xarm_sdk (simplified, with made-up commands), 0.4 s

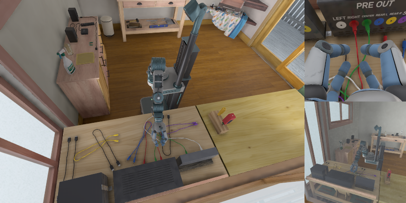R 265 676 101, 9 74 -66, 65 -55 -53, 37, tips 0 -28 158, 28 0 158, 0 28 158, -28 0 158. Base. Camera 453 965 1083, -18 -54 -82, -97 23 7
arm.set_servo_cartesian([265.0, 676.3, 101.2, -141.5, -32.0, 26.8])
arm.set_gripper_position(195)
arm.move_thumb(0.0, -28.2, 157.6)
arm.move_index(28.5, 0.0, 157.5)
arm.move_middle(0.0, 27.6, 157.7)
arm.move_ring(-28.4, 0.0, 157.9)
base.move(0.0, 0.0, 0.0)

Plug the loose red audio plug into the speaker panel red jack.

arm.set_servo_cartesian([341.2, 722.7, 90.2, -141.9, -31.7, 25.6])
arm.set_gripper_position(196)
arm.move_thumb(0.0, -28.0, 157.6)
arm.move_index(28.6, 0.0, 157.5)
arm.move_middle(0.0, 27.7, 157.7)
arm.move_ring(-28.5, 0.0, 157.8)
